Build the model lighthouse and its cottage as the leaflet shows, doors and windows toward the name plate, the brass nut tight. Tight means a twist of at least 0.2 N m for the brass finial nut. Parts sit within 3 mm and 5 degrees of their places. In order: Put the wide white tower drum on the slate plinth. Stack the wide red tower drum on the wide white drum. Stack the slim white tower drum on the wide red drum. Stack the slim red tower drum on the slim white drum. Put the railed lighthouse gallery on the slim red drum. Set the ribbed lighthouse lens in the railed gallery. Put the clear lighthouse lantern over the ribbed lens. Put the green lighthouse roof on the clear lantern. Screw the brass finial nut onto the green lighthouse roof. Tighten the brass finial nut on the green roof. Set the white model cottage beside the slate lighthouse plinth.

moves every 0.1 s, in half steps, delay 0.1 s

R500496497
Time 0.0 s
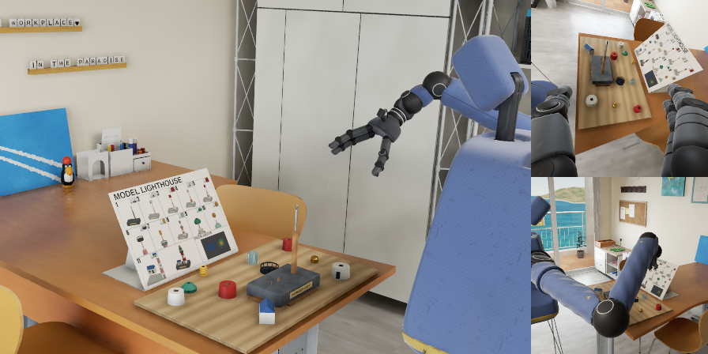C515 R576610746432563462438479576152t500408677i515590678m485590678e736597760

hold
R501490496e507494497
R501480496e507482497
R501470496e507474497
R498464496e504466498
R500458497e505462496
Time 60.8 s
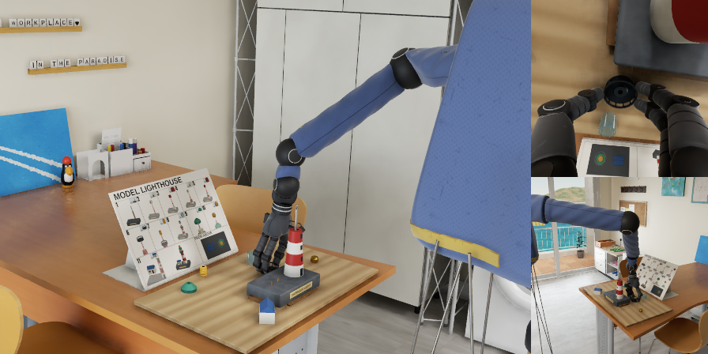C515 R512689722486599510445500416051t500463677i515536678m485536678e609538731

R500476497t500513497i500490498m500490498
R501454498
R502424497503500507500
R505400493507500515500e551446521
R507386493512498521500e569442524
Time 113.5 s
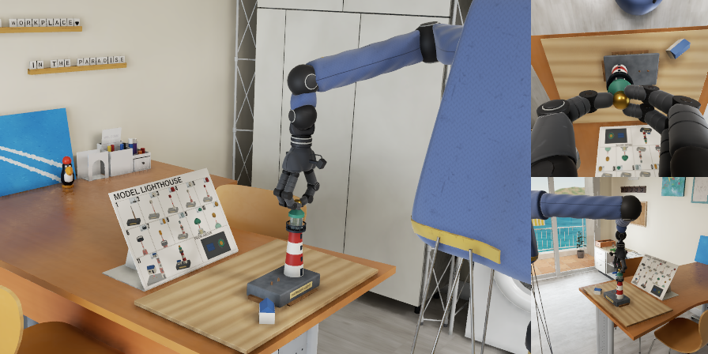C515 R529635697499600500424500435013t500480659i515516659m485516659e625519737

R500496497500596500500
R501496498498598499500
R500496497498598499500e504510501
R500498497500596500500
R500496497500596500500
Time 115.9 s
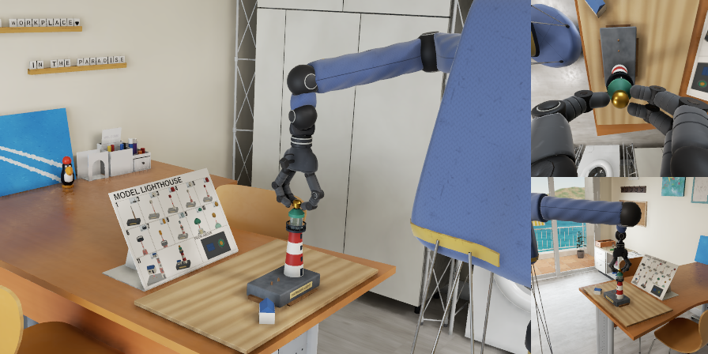C515 R529635696499600500428499569028t500474659i515525660m485524660e626526738

R499496494500472500500e490466500
R502498497500438500500
R500494500502416501500e498476499
R503500500502408501500
R500496500500406500500e500484500
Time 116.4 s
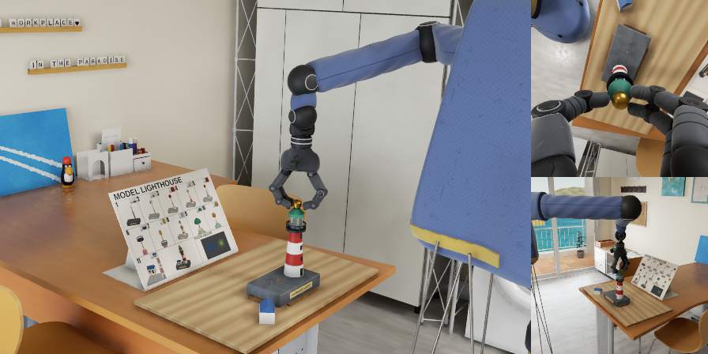C515 R529635696499600501404499528028t500474659i515524660m485524660e625519737

R500496500500404500500
R498496499500404500500e492480497
R500498497502404501500
R500496497502404501500
R501498496500402500500e497484498
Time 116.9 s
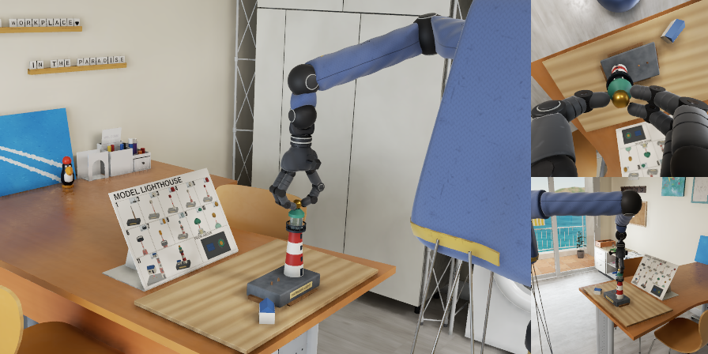C515 R529635697499600500418500442028t500474659i515524660m485524660e623514737

R498496499500402500500
R498496499502404501500
R498496496502404501500e492478497
R499498494502404501500
R498498496502406501500
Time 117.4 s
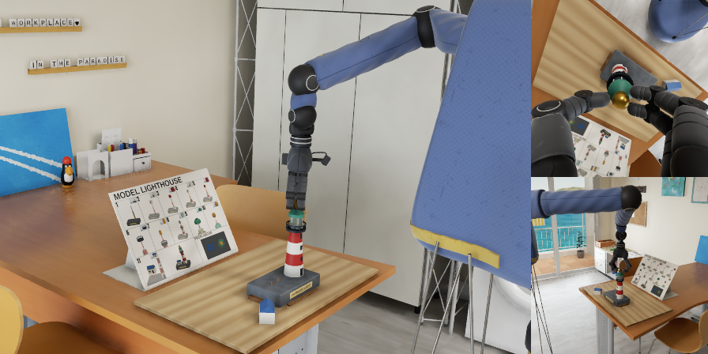C515 R529635697499600500495500400028t500474659i515524660m485524660e622508736

R500498497500408500500e495484497
R501496498501410498500e494494498
R500496497502408501500
R498498496502406501500
R499498494502404501500
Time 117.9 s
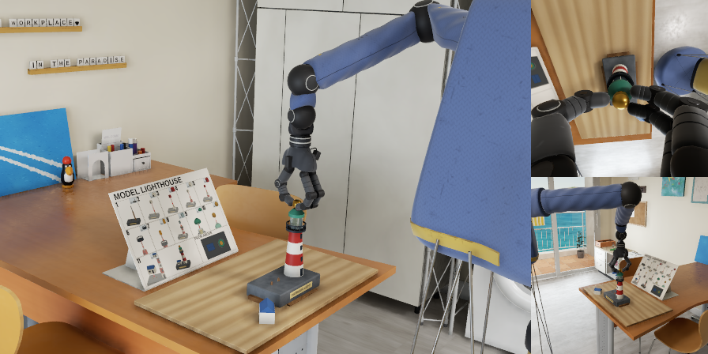C515 R528635697499600500573501432028t500474659i515524660m485524660e620505735

R499496494502402501500e490476493
R501496496500402500500
R501496496500404500500
R501496496500404500500e492478494
R501498496502404501500
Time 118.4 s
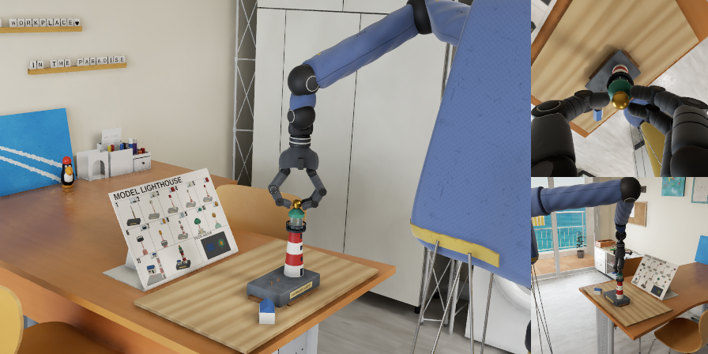C515 R528635696500600500599500515028t500474659i515524660m485524660e617499733

R501498496502404501500
R501496496500404500500e489478492
R502496497500404500500t500503500i500498500m500498500
R501496496500402500500t500506500i500495500m500495500e491472491
R501496496502402501500i500495500m500495500
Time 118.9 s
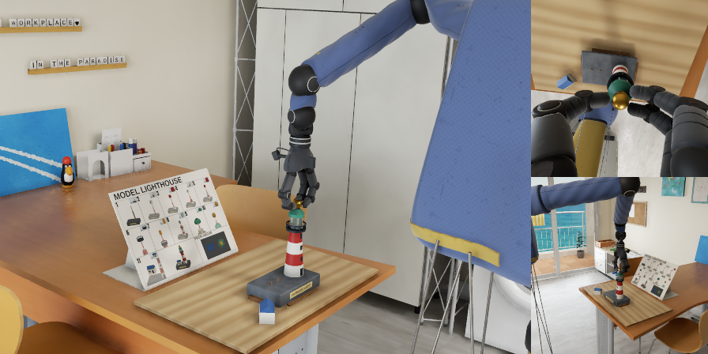C515 R529635696500600500549500587025t500475659i515524660m485523660e614492731

R501496496502402501500t500504500i500495500m500495500
R502496497500402500500t500503500i500495500m500495500e488474489
R502498497500412500500t500498499i500495500m500499500
R500496497500450500500t500499499i500499500
R500496497500496500500t500503497i500498498m500498498e509516509
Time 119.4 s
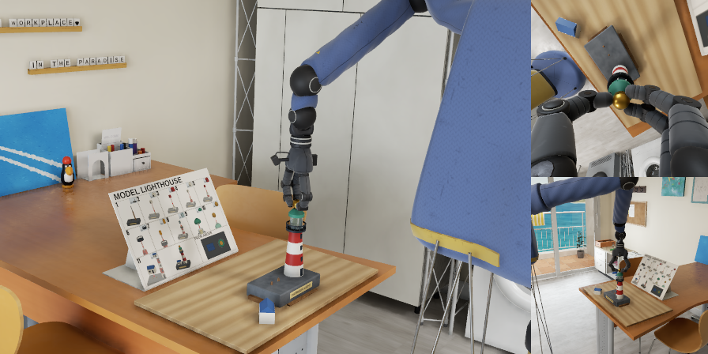C515 R529635696500600501467499594017t500478659i515517661m485518660e610484728

R500496497500546500500t500506497i500496497m500495497e526550523
R500498497500582500500t500506497
R500498500500596500500t500504498
R498496499500598500500t500505498
R500496497500598500500i500497498m500496498e509530509
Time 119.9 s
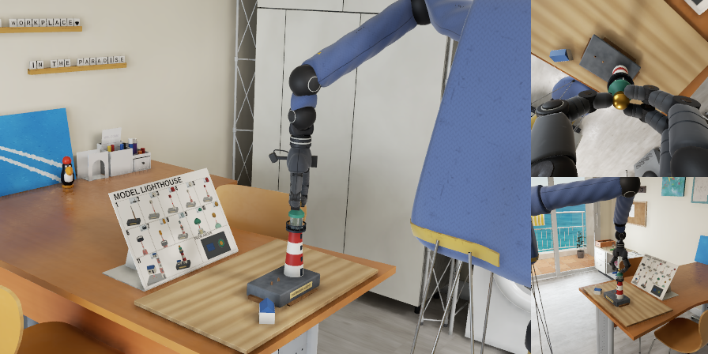C515 R529635696499600500524500597014t500480658i515516659m485517659e615492731

R500496497500596500500t500506497
R498496499498596499500t500507497i500495498m500494498
R500496500498596499500e510528507
R501496498500598500500
R501496498500598500500
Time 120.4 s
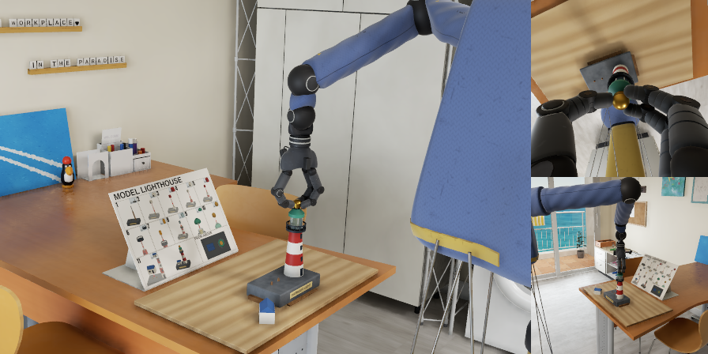C515 R528635696500600500591500541013t500480658i515515659m485516659e618499734

R501496498500596500500e508528506
R501496498500594500500
R501496498500592500500e503516502
R501496498500590500500e500506500
R501496498500592500500
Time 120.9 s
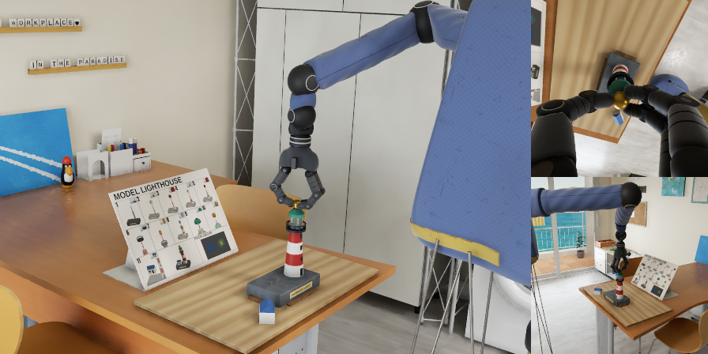C515 R528635697499600501590501456013t500480658i515515659m485516660e620505735

R501496498498596499500e509518504
R501496498498596499500
R502496497500596500500
R502496497500598500500e511526505
R502496497500598500500
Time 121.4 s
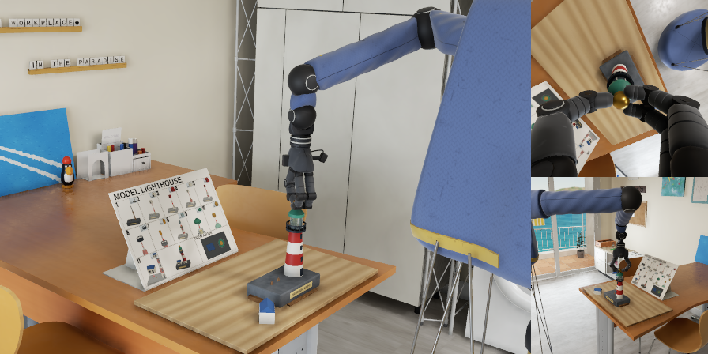C515 R529635697499600500522501402013t500480658i515515660m485516660e622509736

R500496497500596500500e508520503
R501496496500596500500
R501494496498596499500
R500496497498598499500e505520503
R500496497500598500500
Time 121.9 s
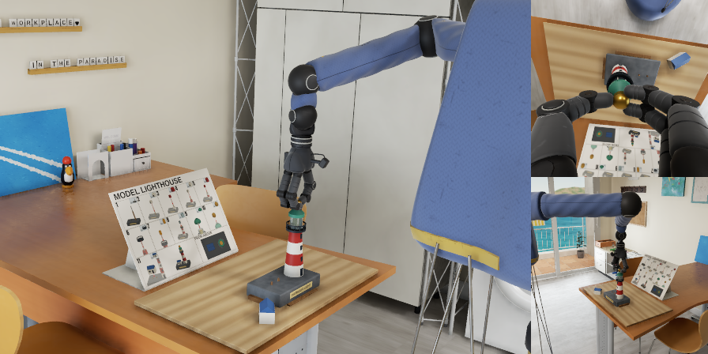C515 R529635697499600500437500422013t500480658i515516660m485516660e624515737

R501496496500596500500
R500496497500596500500
R500496497498598499500i500496499e503514502
R500494497500598500500
R500494497500596500500
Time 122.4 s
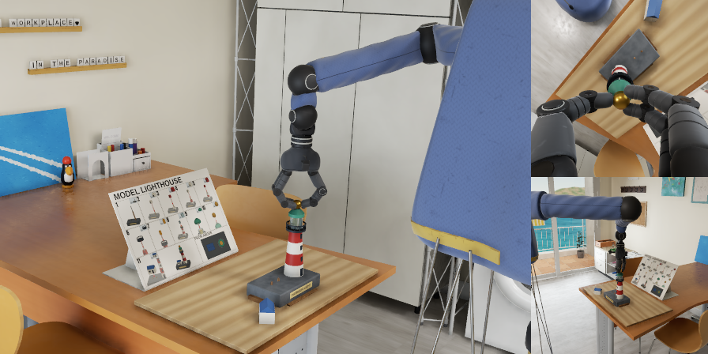C515 R529635696499600500400499502013t500480658i515516660m485516660e625520737

R500496497498596499500e502518501
R498496499498594499500
R498496499500564500500
R498496499500526500500
hold
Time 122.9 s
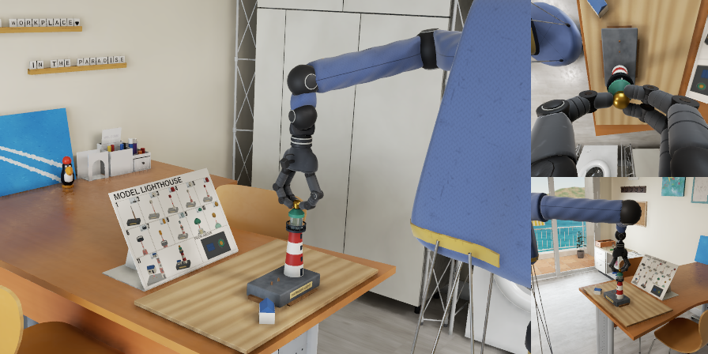C515 R529635696499600500427499569013t500480658i515515660m485516660e626524737

hold
Rt500504498i500498499m500497498
Rt500501500i500499500m500499500
Rt500499500i500501500m500501500
Rt500498500i500503500m500503500
R501496498t500497500i500504500m500504500
Rt500494501i500508500m500507500
Rt500494500i500508499
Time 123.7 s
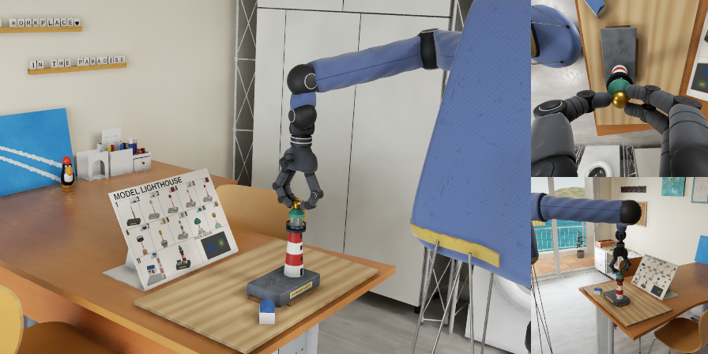C515 R529635696499600500428499569020t500476659i515519661m485519660e626524737

Rt500498500i500505500
Rt500501499
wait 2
Ri500499500
R500498497501486498500
R500498497503448500500
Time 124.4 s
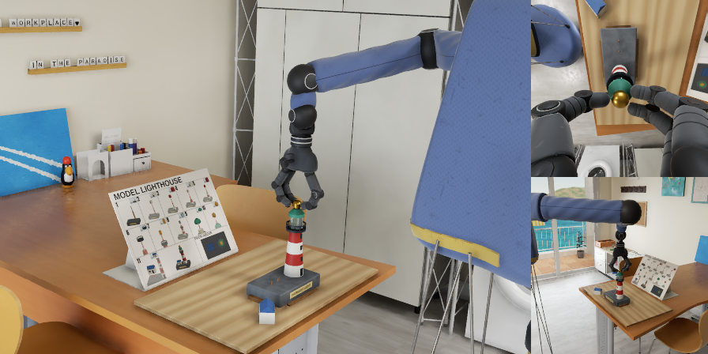C515 R529635696499600500427500569028t500474658i515525660m485524660e626524737

R500496497502416501500e500486500
R501496498500406500500
R501496498500404500500
R501498498500404500500e500484503
R501496498500404500500
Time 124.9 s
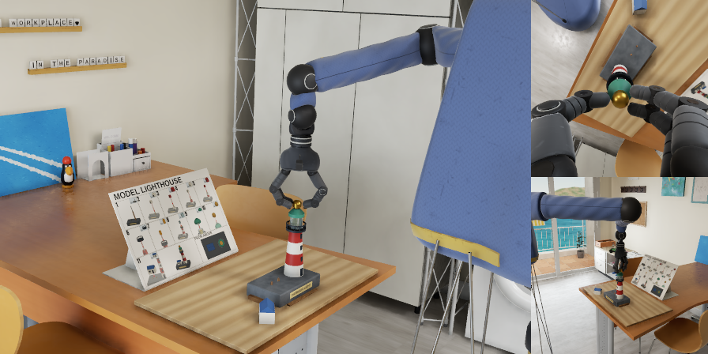C515 R529635696500600500400500505028t500474658i515524660m485524660e625521737

R500496497502402501500e500482500
R500498497502402501500
R500498500500404500500e496482499
R498496499500404500500
R500498497502404501500
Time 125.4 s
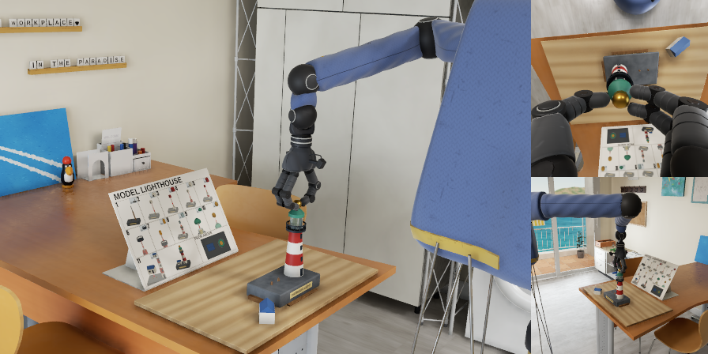C515 R529635697499600500434500425028t500474658i515524660m485524660e624515737

R501500496502404501500e495488497
R498496496500404500500
R498496496500404500500e491480496
R498494499502402501500
R498496496502402501500
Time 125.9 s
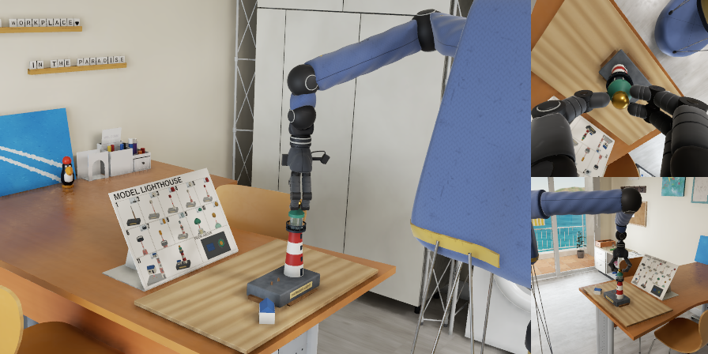C515 R529635697500600500518500402028t500474658i515524660m485524660e622510736

R501498496502404501500e493482495
R500496497500404500500
R500496497500404500500
R499498494502404501500e493478495
R499498494502404501500
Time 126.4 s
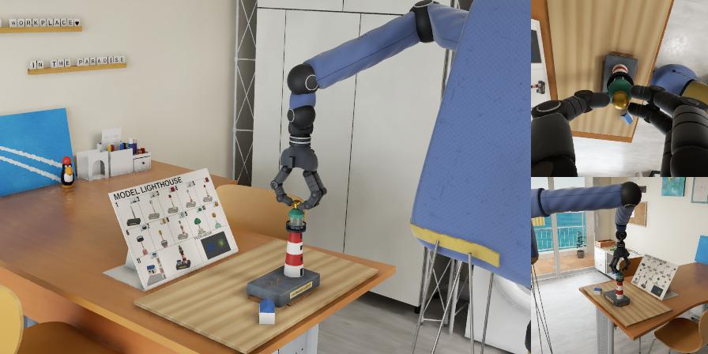C515 R528635697500600500589500454028t500474658i515524660m485524660e620504735

R499494494502404501500
R501496496500404500500e493478495
R502498497500402500500
R501498496500402500500
R501498496502404501500e490478493
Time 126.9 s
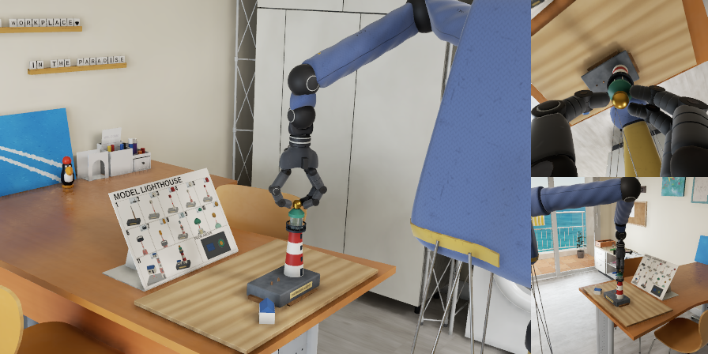C515 R528635696500600500591500541028t500474658i515524660m485524660e617497733

R501496496502404501500t500502500i500498500m500498500
R503496495500404500500t500505500i500495500m500495500
R501496496500404500500i500495500m500495500e493476493
R501496498502404501500t500504500i500495500m500495500
R502498497502402501500t500498500i500495500m500495500
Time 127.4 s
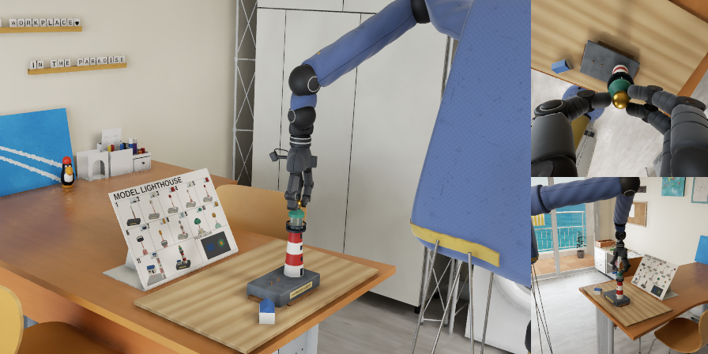C515 R529635696500600500524500597020t500478659i515520660m485520660e614490731

R502496497500412500500i500495500m500495500e490478490
R500498497500448500500t500499500i500499500m500499500
R500498497500492500500t500504499i500498498m500499499
R499498494500542500500t500507497i500496497m500497497
R498498496500580500500t500508497i500494497m500495497
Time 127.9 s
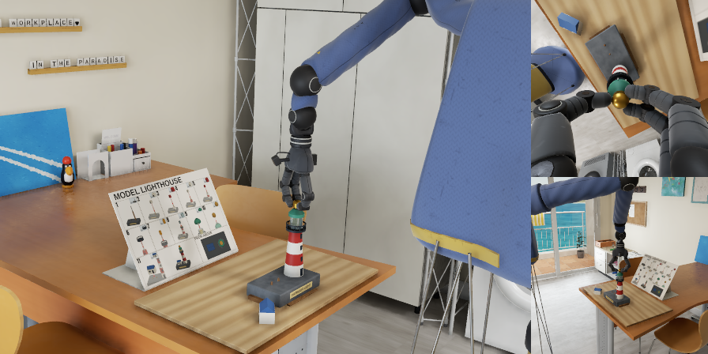C515 R529635696500600501467499594017t500477659i515517661m485516660e612485729

R500498497500596500500t500506497e515528513
R500496497500598500500t500506497i500494497m500493497
R500496497498596499500i500494498m500494498
R500496497498596499500
R498496499500596500500e509530509
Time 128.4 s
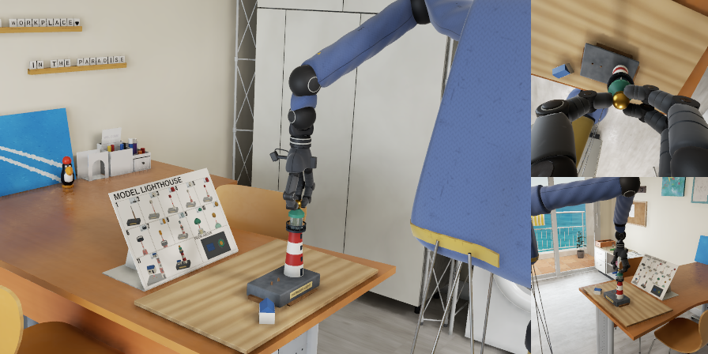C515 R528635696499600500547500588013t500480658i515516660m485516659e615493732

R500496497500598500500
R500496497500598500500
R498496499500596500500e510524507
R501496498498596499500
R501496498498598499500
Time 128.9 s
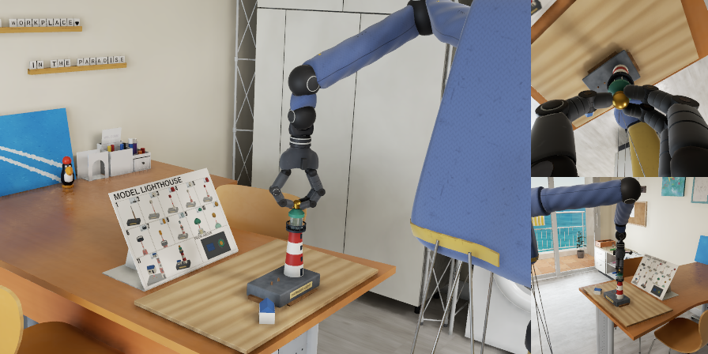C515 R528635696499600500599501517013t500480658i515515660m485516660e618500734

R501496498501598498500
R501496498501596498500e508520506
R501496498500596500500
R501496498500596500500
R501496498500598500500e511528505
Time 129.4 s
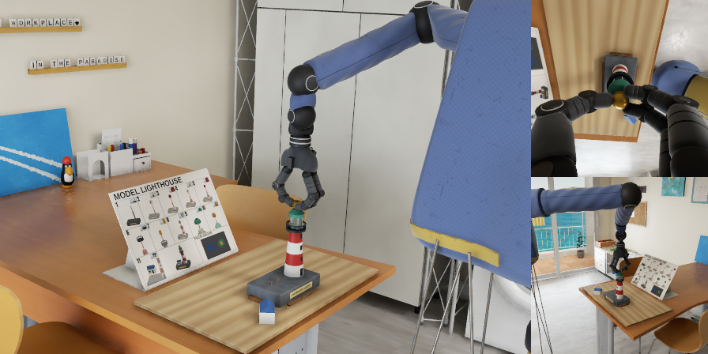C515 R528635697499600501574501433013t500479658i515515660m485515660e620506735

R501496498500598500500
R501496498500596500500e511522505
R501496498498596499500
R501496498498596499500e509522504
R501496498500598500500
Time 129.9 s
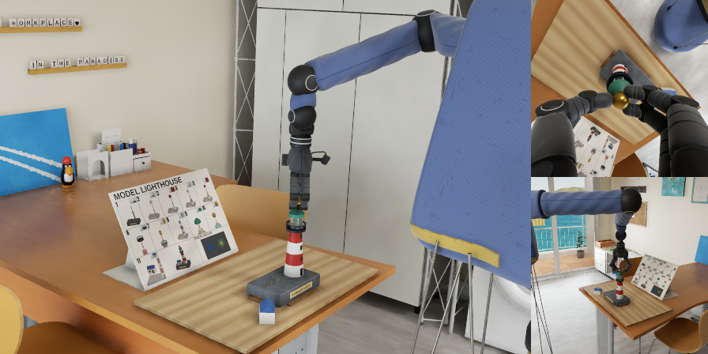C515 R529635697499600500493500400013t500480658i515515660m485516660e623512736

R501496498500598500500e506518502
R502496497500596500500
R501496496500596500500
R500496497500598500500e508522503
R500496497500598500500
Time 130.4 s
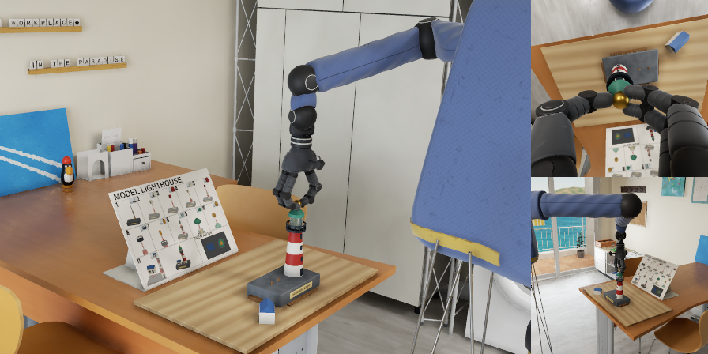C515 R529635697499600501417500444013t500480658i515515660m485516660e624518737

R501494496498596499500
R500496497498596499500e503518502
R500496497500596500500
R500494497500598500500
R500494497500594500500e504518501
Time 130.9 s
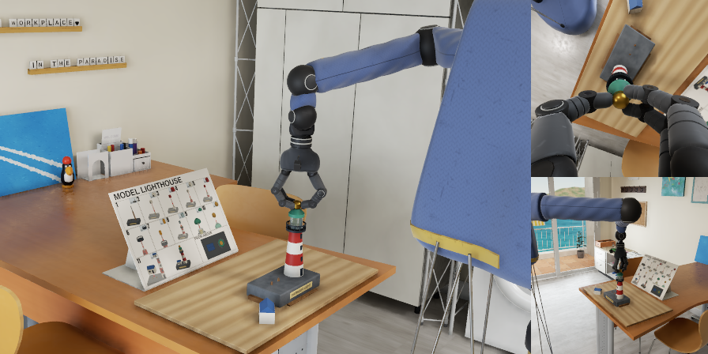C515 R529635696499600501405499530013t500480658i515515660m485515660e625522737

R500496497500560500500
R500496497500522500500
R501494498
hold
Rt500505498i500496498m500496498
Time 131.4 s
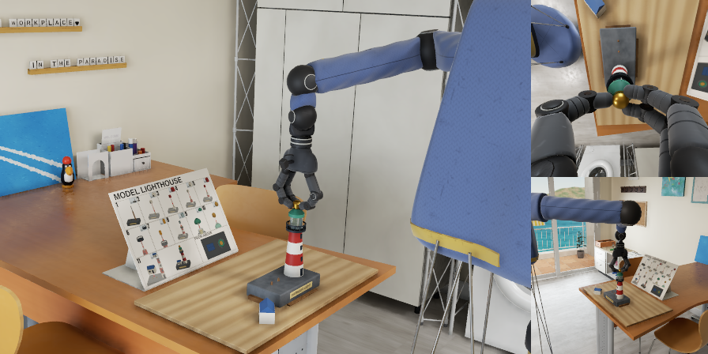C515 R529635696499600500428499569013t500479658i515515660m485515660e626525737

Rt500502499i500498499m500498499
Rt500499500i500501500m500501500
Rt500498500i500502500m500502500
Rt500497500i500503500m500503500
Rt500496500i500504500m500504500
Rt500494501i500508499m500507500
Rt500498500
Ri500504500
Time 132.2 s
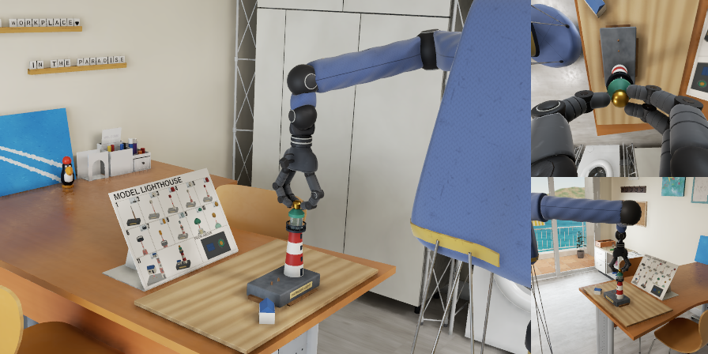C515 R529635696499600500428499569024t500474659i515521661m485520660e626525737

Ri500501500
Rt500501500
hold
R500498497500496500500
R500498497500464500500
R500498497500426500500e498486503
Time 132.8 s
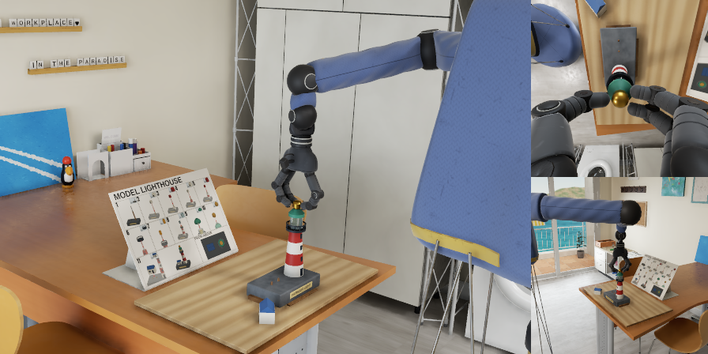C515 R529635696499600500427499568028t500474659i515525660m485524660e626525737

R501496498502408501500
R500494497502404501500
R501496498500402500500
R501498498500402500500
R501498498502404501500e494476498
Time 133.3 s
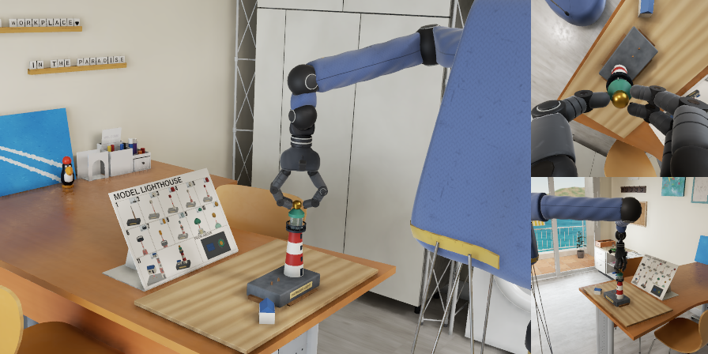C515 R529635696499600500400499494028t500474659i515525660m485524660e625521737

R500496497502404501500
R497496498502404501500
R500502497501404498500e496490499
R498496499500404500500
R500494497500402500500e498482499
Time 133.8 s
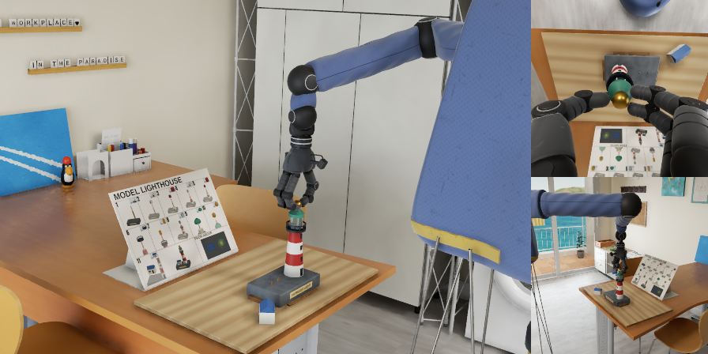C515 R529635697499600500442500418028t500474659i515525660m485524660e623515737

R500494497502402501500
R498496496502404501500e492478497
R498498496502404501500
R498498496502404501500
R500498497500404500500e495480497
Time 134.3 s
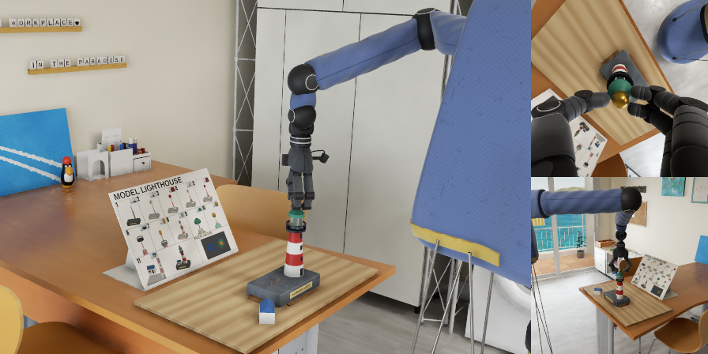C515 R528635697499600500529501404028t500474659i515525660m485524660e622510736

R500496497500404500500
R498496496502404501500
R501496496502402501500e489482495
R501496496500402500500
R501496496500404500500e492474494
